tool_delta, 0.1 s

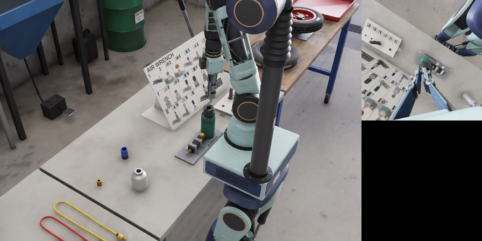R 113 993 1395, 0 100 1, 21 1 -98, 6. Base. Camera 2029, -1 63 78, 100 1 0

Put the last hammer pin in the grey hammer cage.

R481522501499500500494
